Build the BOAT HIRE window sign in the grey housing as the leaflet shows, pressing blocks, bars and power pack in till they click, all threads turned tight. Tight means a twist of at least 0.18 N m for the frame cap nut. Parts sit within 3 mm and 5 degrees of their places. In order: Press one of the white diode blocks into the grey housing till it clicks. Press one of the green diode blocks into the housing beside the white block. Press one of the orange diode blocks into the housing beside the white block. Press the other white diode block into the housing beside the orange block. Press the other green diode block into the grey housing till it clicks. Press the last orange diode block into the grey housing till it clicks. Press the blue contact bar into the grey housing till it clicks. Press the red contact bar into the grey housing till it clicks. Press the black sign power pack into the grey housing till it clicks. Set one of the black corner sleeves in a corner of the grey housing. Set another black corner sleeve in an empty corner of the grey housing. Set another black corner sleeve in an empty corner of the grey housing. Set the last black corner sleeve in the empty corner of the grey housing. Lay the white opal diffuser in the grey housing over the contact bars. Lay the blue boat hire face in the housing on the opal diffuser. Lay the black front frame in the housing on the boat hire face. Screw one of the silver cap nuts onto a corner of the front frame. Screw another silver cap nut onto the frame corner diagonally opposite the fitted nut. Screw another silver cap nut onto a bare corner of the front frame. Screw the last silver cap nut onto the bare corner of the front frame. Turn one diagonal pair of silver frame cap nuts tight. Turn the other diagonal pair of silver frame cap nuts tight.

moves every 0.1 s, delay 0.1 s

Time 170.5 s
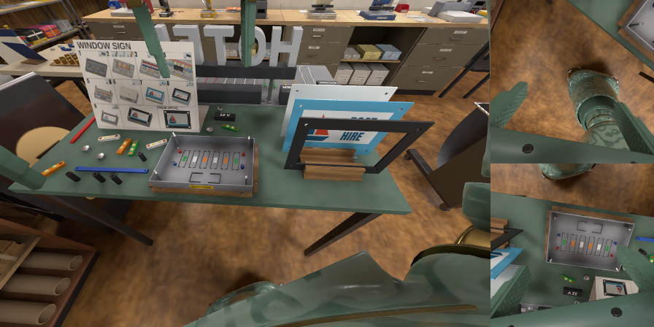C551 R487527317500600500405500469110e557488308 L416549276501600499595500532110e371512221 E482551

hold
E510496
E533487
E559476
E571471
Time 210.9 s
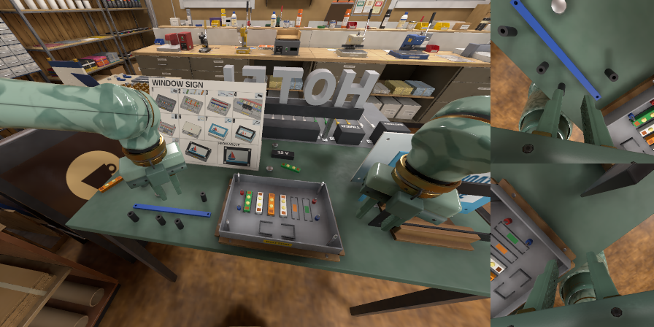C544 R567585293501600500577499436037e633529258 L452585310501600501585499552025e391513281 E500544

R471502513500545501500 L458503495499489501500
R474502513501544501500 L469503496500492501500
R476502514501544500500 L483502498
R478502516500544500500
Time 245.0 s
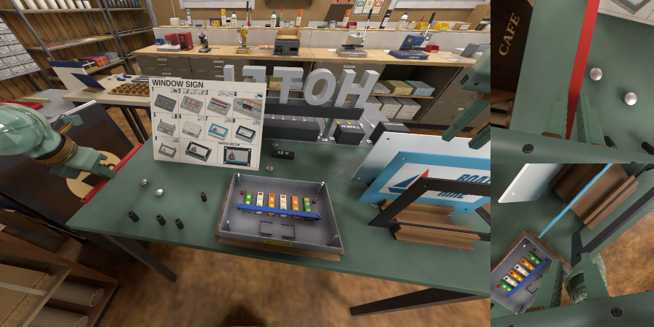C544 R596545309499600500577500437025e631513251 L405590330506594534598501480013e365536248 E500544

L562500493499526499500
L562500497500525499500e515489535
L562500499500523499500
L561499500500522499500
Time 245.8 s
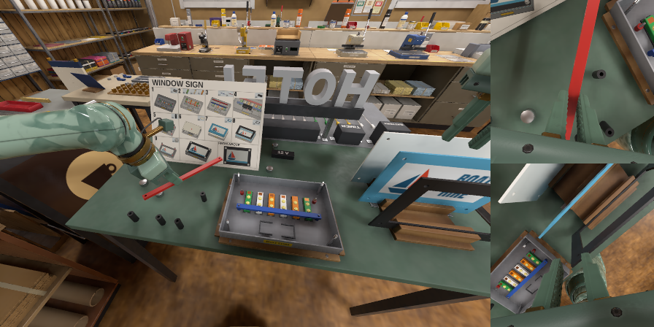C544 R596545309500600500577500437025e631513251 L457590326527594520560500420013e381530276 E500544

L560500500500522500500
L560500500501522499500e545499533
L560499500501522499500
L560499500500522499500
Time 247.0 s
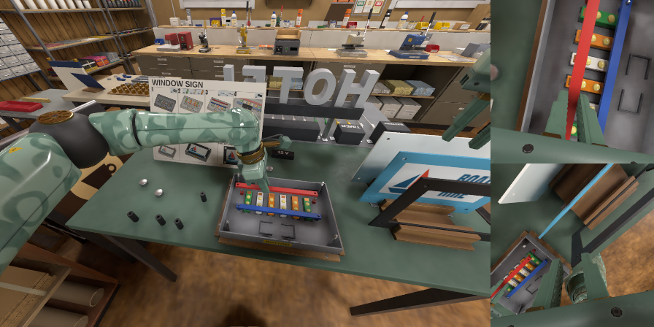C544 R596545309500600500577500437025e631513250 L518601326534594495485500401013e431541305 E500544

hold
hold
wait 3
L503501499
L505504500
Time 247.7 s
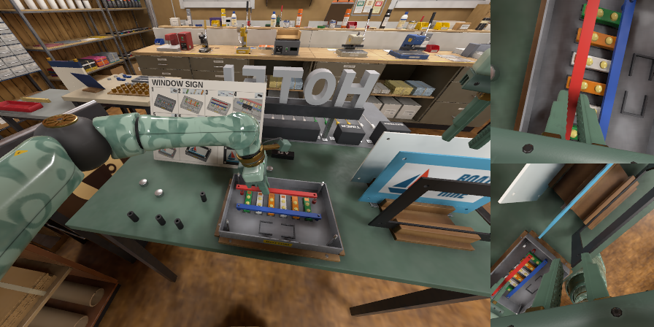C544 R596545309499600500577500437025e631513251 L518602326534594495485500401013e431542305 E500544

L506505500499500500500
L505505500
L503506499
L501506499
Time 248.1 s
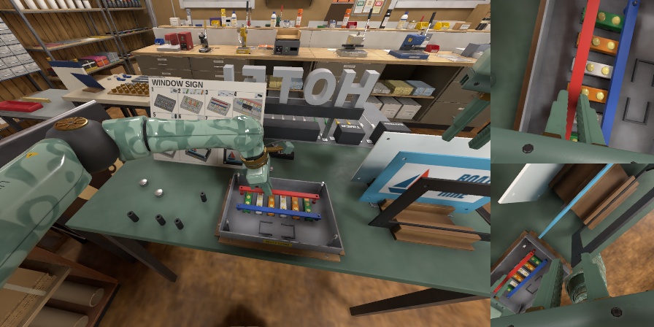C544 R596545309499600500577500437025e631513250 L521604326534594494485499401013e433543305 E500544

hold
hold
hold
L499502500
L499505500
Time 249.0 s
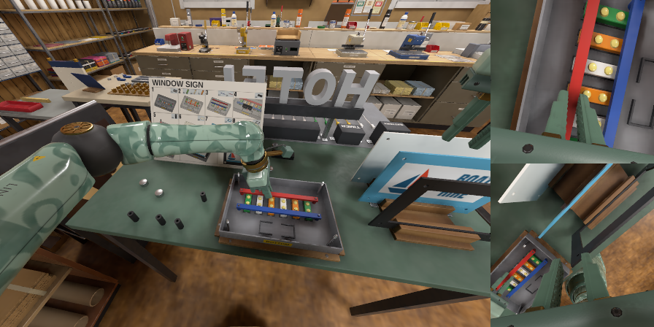C544 R596545309499600500577500437025e631513251 L521607326534594495485500401013e434546305 E500544

L500512499
L500512499
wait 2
L500506499
L500502499500500501510
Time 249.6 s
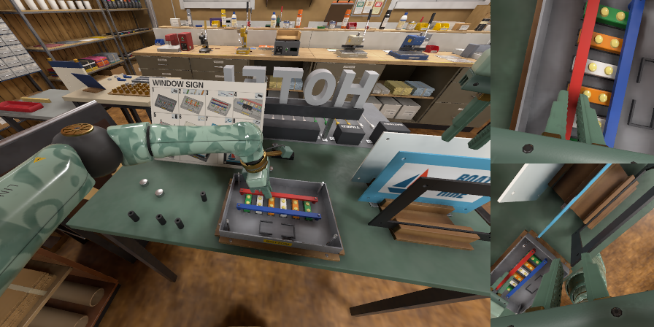C544 R596545309500600500577500437025e631513251 L521607327535594495486500401013e434546305 E500544

L500501499
hold
hold
hold
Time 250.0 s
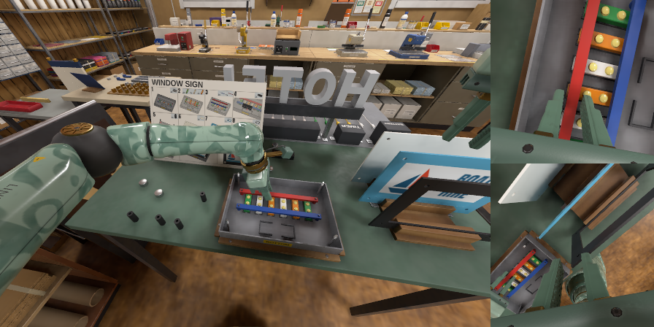C544 R596545309499600500577500437025e631513250 L521608326534594495486500401023e434546305 E500544

hold
R492506509501492499525 L500484500
R484513520503482499500 L499467500
R476520529504475499500 L493455499
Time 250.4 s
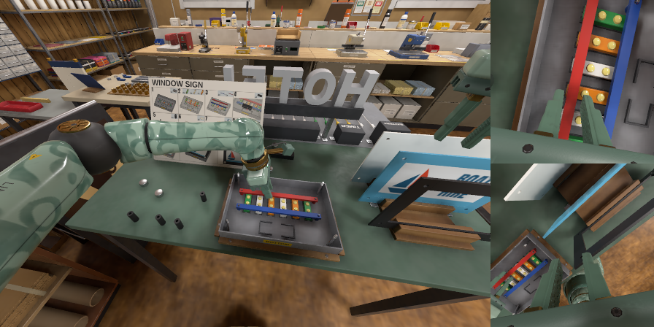C544 R593546312500600501582500443043e630513252 L521603326534594495486500401023e433544305 E500544

R471523535505470499500 L485452497499499501500e486466497
R468525538505467499500 L467465493499494504500
R468525538505466499500 L451481490499489507500
R467526538506466499500 L442493488499487507500
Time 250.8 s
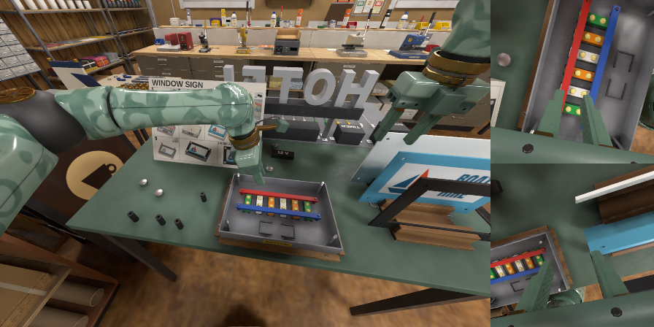C544 R581557327500600507599501485050e625512264 L510587324530595497492499400023e426531304 E500544

R467526539506466499500 L440498487499488507500
R467526539506466499500 L439501487498488508500
R468525538506466500500 L439501487498488508500
R468525538506466500500 L439501487498488508500
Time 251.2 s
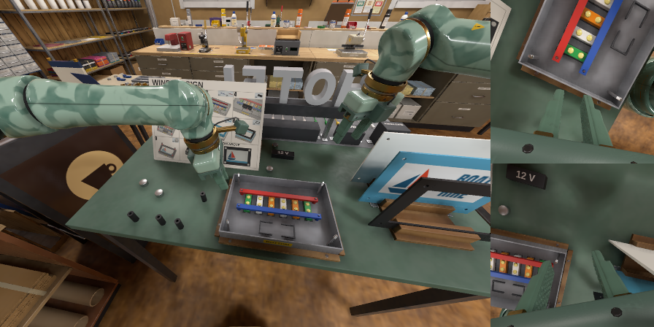C544 R567568344497599513594499535050e615515278 L485586319520598500511498401023e407525296 E500544

R467525538506466499500 L439500486498488508500e461491471
R467526538506466499500 L438500486498488508500e462493468
R467526537506466499500 L439501487499488508500e465496467
R467526538506466499500 L443501487499488508500
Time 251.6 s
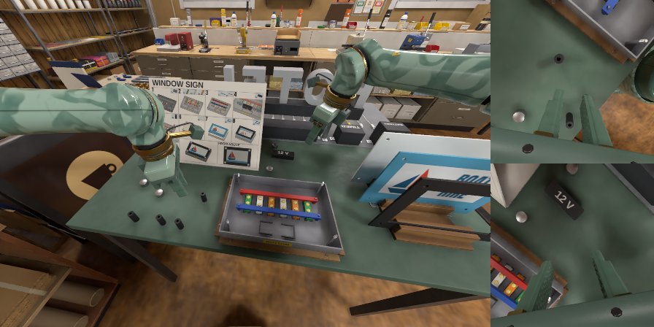C544 R553579360490598517565494576050e603521291 L458586314510599501529498404023e390522284 E500544

R468526536506467499500 L448501488498488507500
R474529530505472499500 L458502490498491506500
R481530523504478500500 L469503493499494504500
R489527514503487500500 L483502496
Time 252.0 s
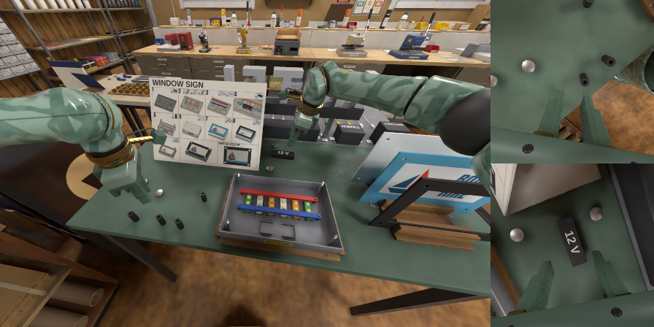C544 R541591374484597517525488596050e586530301 L438586309502600500543500410023e378523270 E500544

R494523506
R498513502 L500500499500500501500
hold
hold
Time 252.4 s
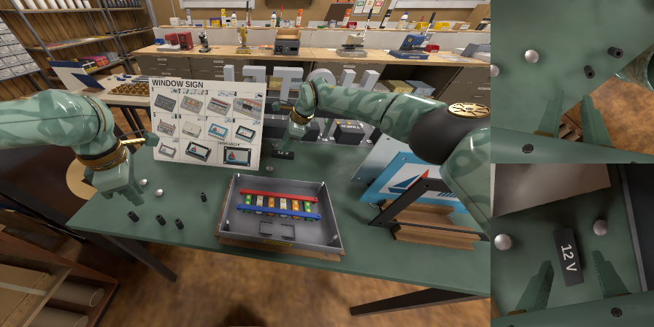C544 R539600377482597517518486597050e580537303 L436587309500600500544500410023e376524267 E500544

hold
hold
R501513498
R501525497
R501528498
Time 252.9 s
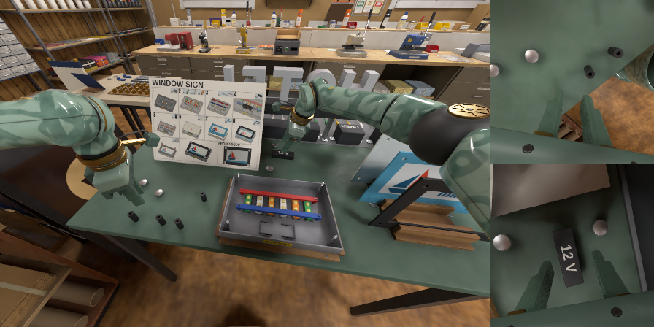C544 R539601377482597517518486597050e581538303 L436587309500600500544500410023e376524268 E500544

R500523499
R500514499 L499499499
hold
hold
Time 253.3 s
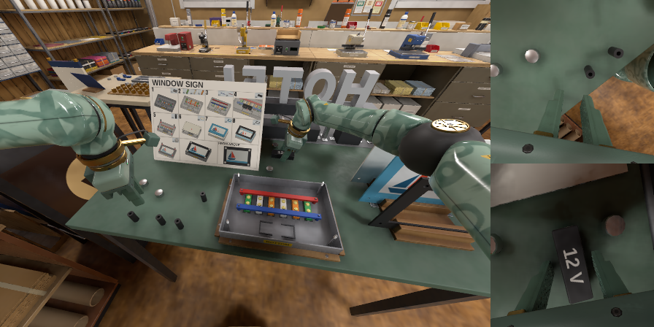C544 R539612376482597517518486597050e580543303 L435587309500600500544500410023e376524267 E500544

R500499500500500500460
R500499500500500500460
R500499500500500500465
hold
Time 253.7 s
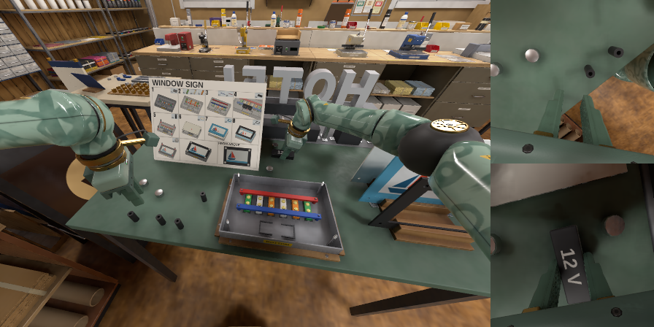C544 R539611376482597517518486597029e580543303 L435587309500600500544500410023e376524267 E500544

hold
hold
R500500499
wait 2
R500486500
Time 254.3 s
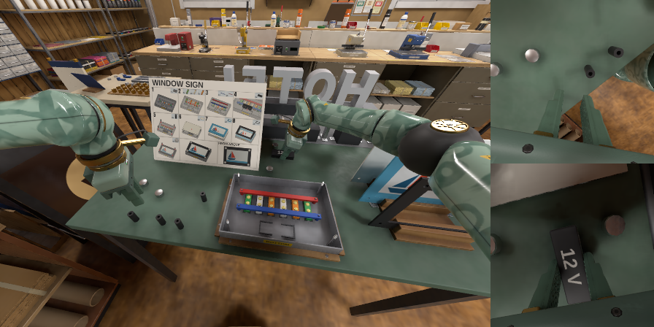C544 R539611376482597517518486597029e580543303 L435587309500600500544500410023e376524267 E500544

R500471499
R499458494
R497456486
R494466471498500500500
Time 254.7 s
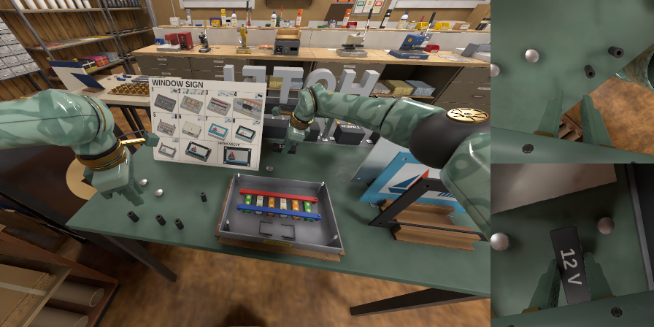C544 R539601375482597517518486597029e582537302 L435587309500600500544500410023e376524267 E500544

R491480456497499500500
R489491447496499501500
R489497444496499501500
R488500444496499501500
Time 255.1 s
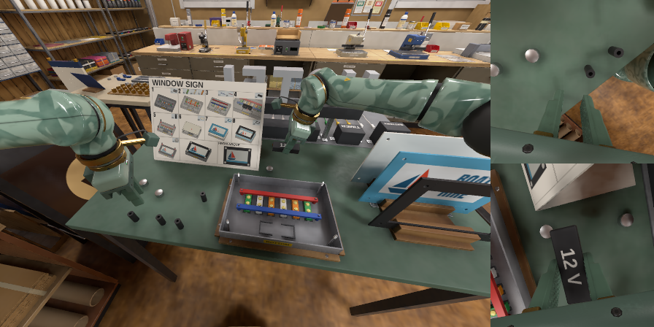C544 R535591359482597515518489598029e594528298 L435587309500600500544500410023e376524267 E500544

R488500444497499501500
R488500444497499501500
R488500443496499501500
R488500443496499500500
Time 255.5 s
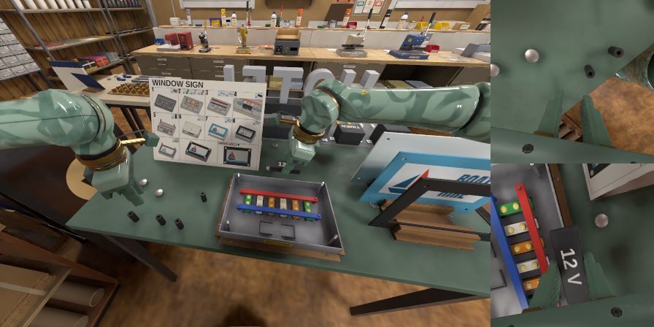C544 R530591335481598511517492598029e603527292 L435587309500600500544500410023e376524267 E500544

R488500444496499500500
R488503445496498501500
R489508448496498501500e501502500
R492519461e498506503
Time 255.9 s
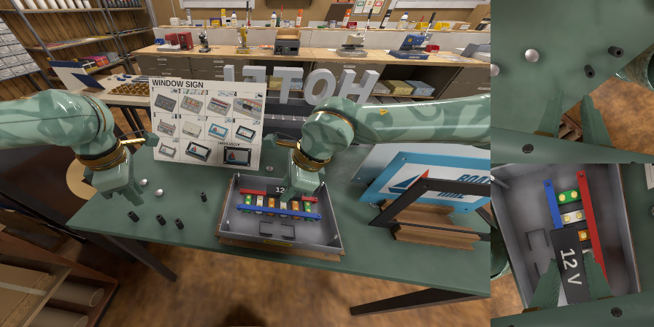C544 R526591311480598506515497599029e606526290 L435587309500600500544500410023e376524267 E500544

R494528475
R496530488
R499525496
R500514499
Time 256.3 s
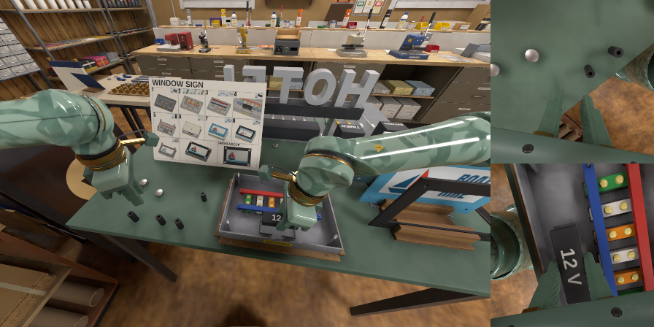C544 R523602299480598503514500599029e604531292 L435587309500600500544500410023e376524267 E500544

hold
R500499499
hold
hold
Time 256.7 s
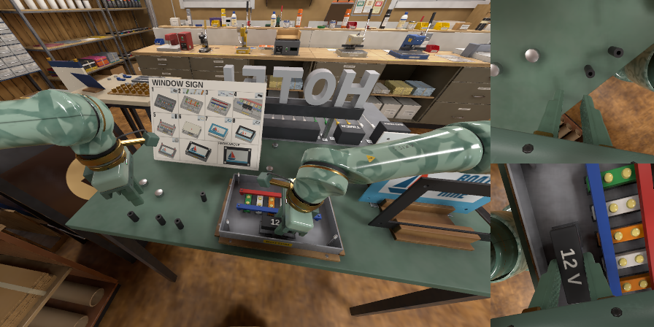C544 R523605299480598503514500599029e604533293 L435587309500600500544500410023e376524267 E500544

R500506500499500500500
R499512500
R499513500499499500500
R500511500
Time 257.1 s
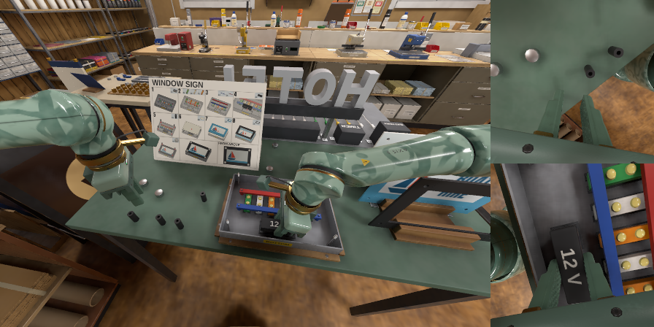C544 R523609299480598502514501599029e604535293 L435587309500600500544500410023e376524267 E500544

R500509500
R500511500
R500512500
hold
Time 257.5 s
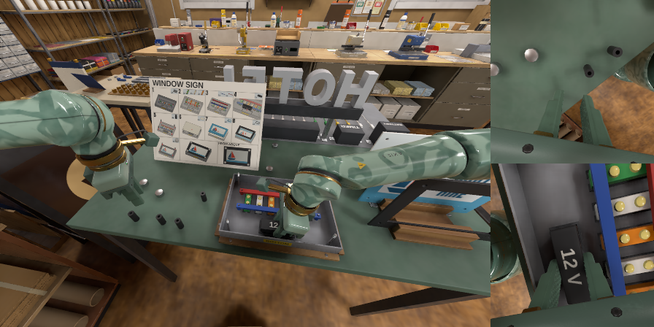C544 R523611300479598502513501599029e603537294 L435587309500600500544500410023e375524268 E500544

hold
R500506500
R500502500500500500510
R500501500
hold
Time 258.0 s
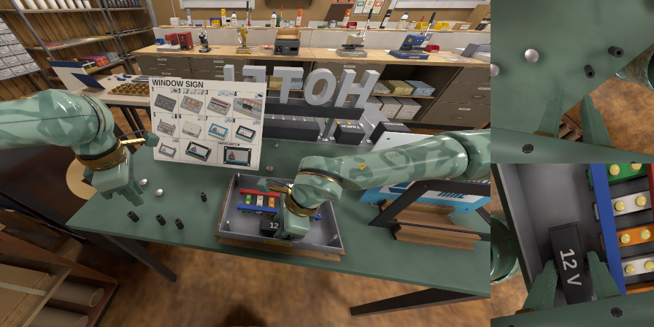C544 R523611299479598502513501599039e604537293 L435587309500600500544500410023e376524267 E500544

hold
hold
hold
R500483499 L509509495500494500513
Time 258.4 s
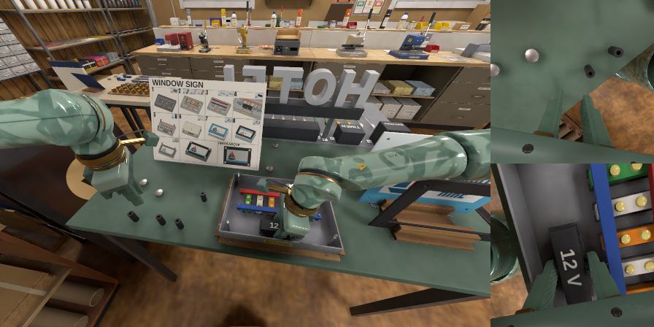C544 R523611299479598502513501599039e604537293 L435587309500600500544500410023e376524267 E500544

R500466499 L518518490500489500500
R502453500 L519520489500488500500
R508448501499501499500 L516516491500490500500
R525457505498507497500 L509509494500494499500
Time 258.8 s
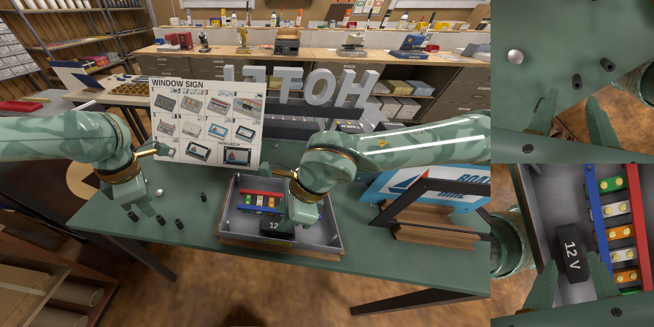C544 R523595299479598502514501599039e605530291 L442594305500600500557500418036e378524271 E500544

R543471509498513494500 L503503498
R555485512498516492500e529488471 L501500499500500500500
R559496513497517491500e527492470
R559500513497517491500
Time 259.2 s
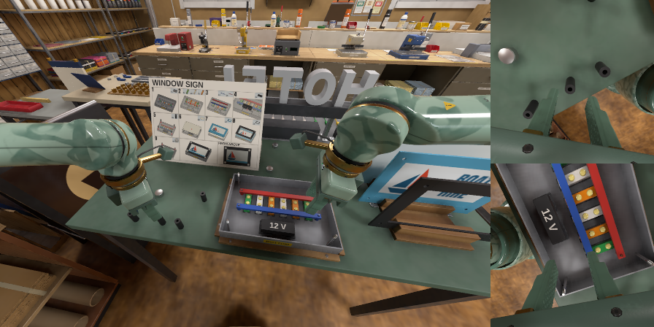C544 R542585304488599502532501595039e615522281 L443596304500600500560500420036e379525273 E500544

R554501512497516492500
R544502509498512493500 L500499500
R533503506499508495500
R518502504500505497500
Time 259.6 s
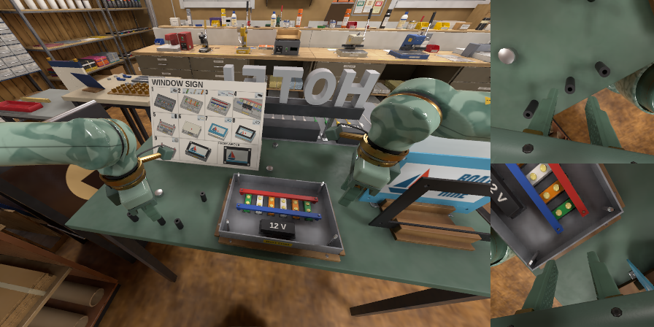C544 R563585308498600500550501586039e624522270 L443595304500600500560500420036e379525273 E500544

hold
hold
hold
hold
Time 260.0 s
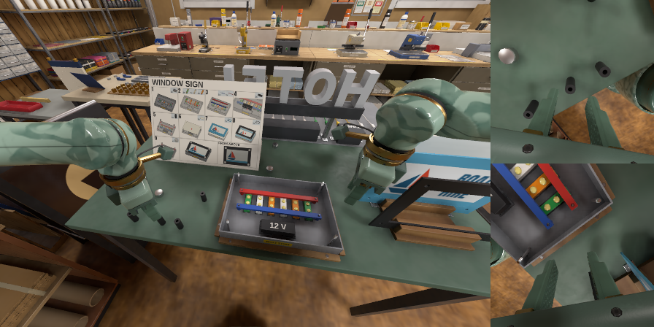C544 R566585309500600500553500585039e626522269 L443595304500600500560500420036e379525273 E500544

L499509500
L498519501500500499500
L498521500
L499518500
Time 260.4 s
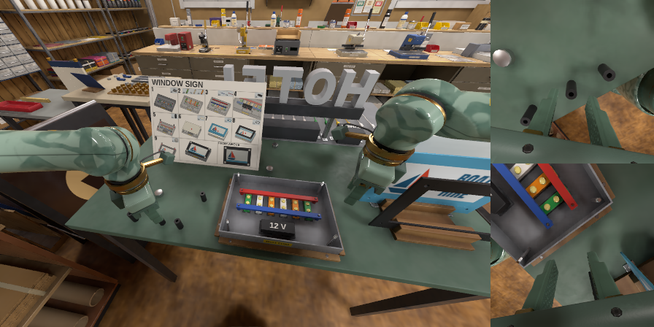C544 R566585309500600500553500585039e625522269 L443601305501600500560499420036e379527273 E500544

L500510499500499500500
L500503499
hold
L500500500500500500464
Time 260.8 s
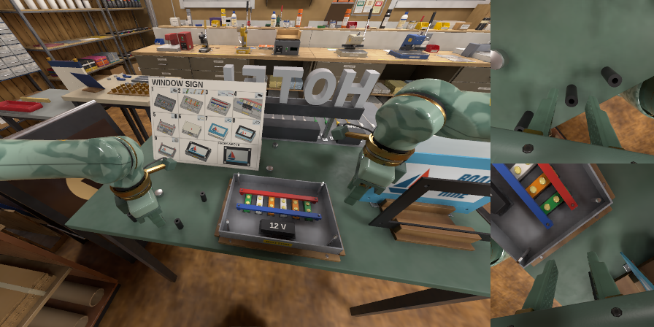C544 R566585309500600500553500585039e625522269 L443604305501600500560499420036e379530274 E500544

hold
hold
L500499499
hold
hold
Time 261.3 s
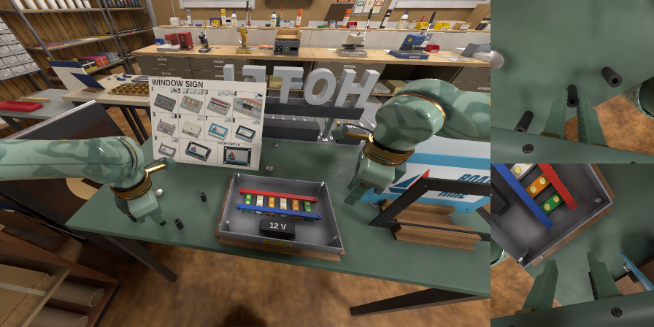C544 R566585309500600500553500585039e625522269 L443604305501600500560499420014e379530274 E500544

hold
L500485500
L500469500e500482495
Re500500500 L503457502e503474495
L509453505500498500500
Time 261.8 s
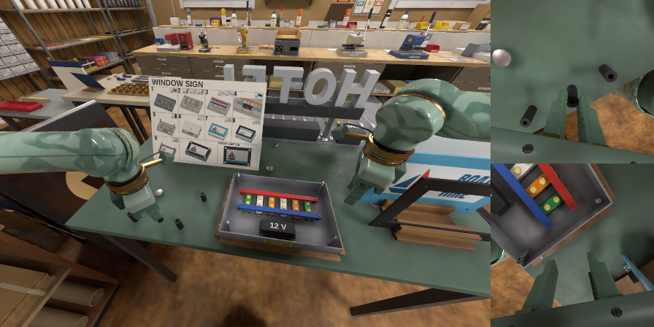C544 R566585309500600500553500585039e625522269 L443598305501600500560500420014e379526273 E500544

L524463514500488500500
L538478523499478500500
L546490528499473500500
L548497529500473500500
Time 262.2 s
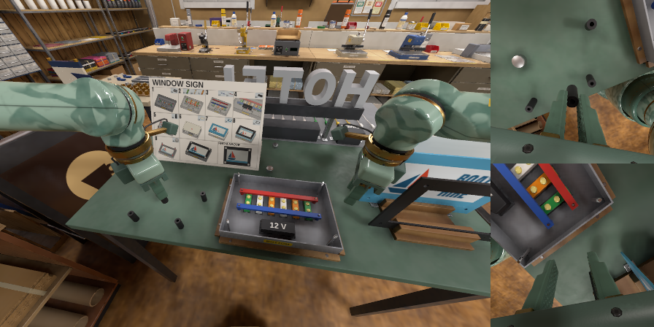C544 R566586309500600500553500585039e626522269 L452583311500600500573499432014e388514279 E500544

L549500529501473500500
L549501529501472499500
L549501529501472499500
L548501529500473500500
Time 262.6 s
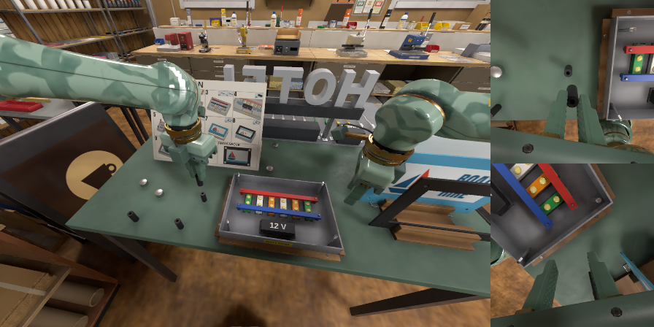C544 R566586309500600500553500585039e625522269 L473582324500600499595500467014e410508292 E500544

L544502526500474500500
L538505522501476500500
L526511516501484499500
L516514511501493499500e515518509
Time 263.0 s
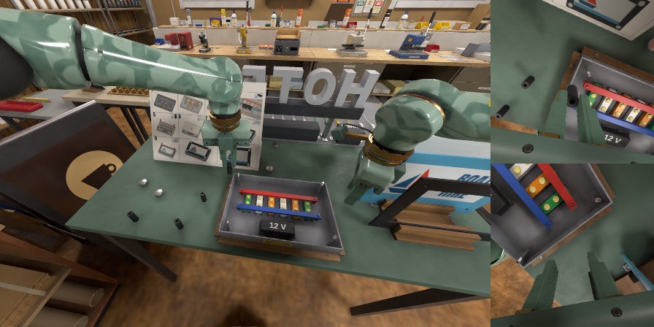C544 R566586309500600500553500585039e625522269 L492582335499600499600501506014e433509298 E500544

L507510505e503515506
L502504501
hold
hold
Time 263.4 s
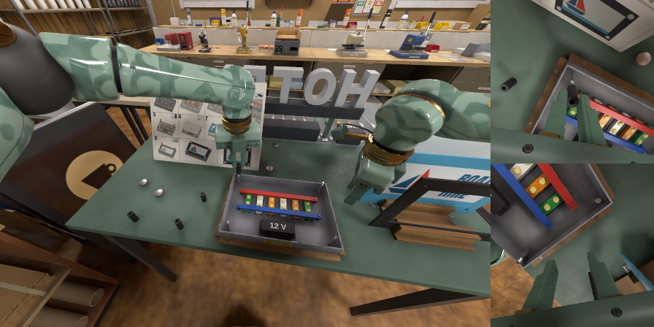C544 R566586309500600500553500585039e625522269 L497586338500600500599500512014e437514300 E500544

hold
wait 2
L499502502
L498505504501500500500
L499507502
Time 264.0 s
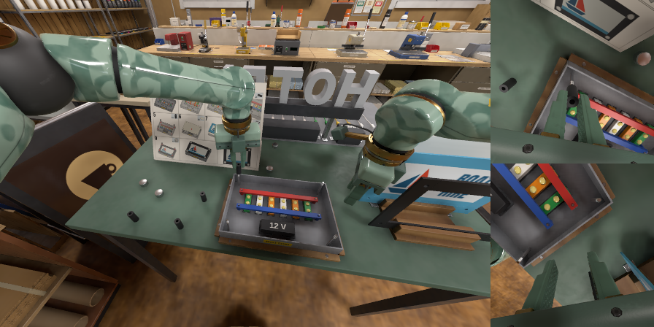C544 R566586309500600500553500585039e625522269 L497587338500600500599500512014e437514301 E500544

L499506500
hold
hold
hold
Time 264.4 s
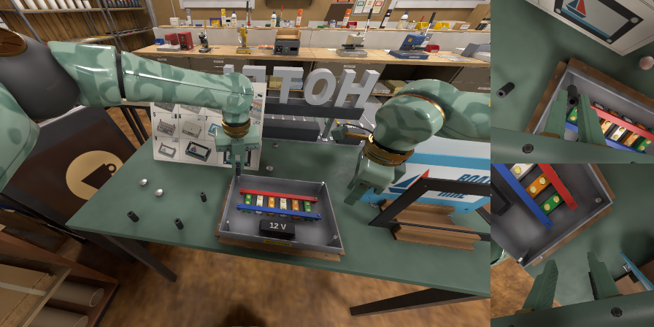C544 R566586309500600500553500585039e625522269 L496589339500600501599500512014e436515301 E500544

L500509499
L500519499
L500523500
L500521500
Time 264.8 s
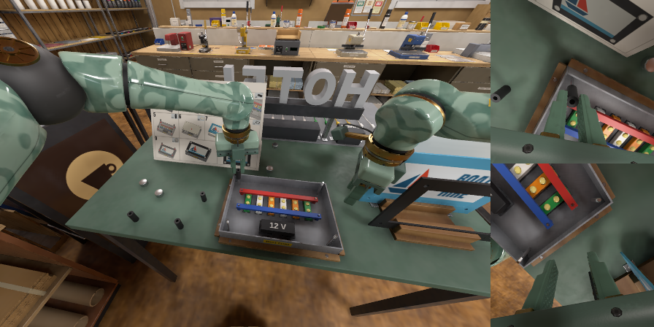C544 R566586309500600500553500585039e625522269 L496595339500600500599500512014e437518302 E500544

L500517499
L500512499500500500512
L500506499
hold
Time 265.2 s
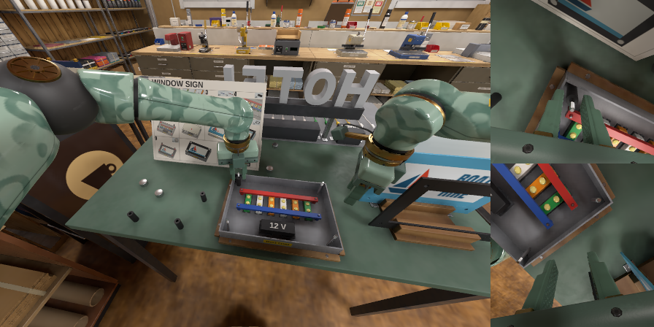C544 R566586309500600500553500585039e625522269 L496602339500600500599500512026e437522303 E500544

hold
hold
hold
L498488499
L495476497500499500510
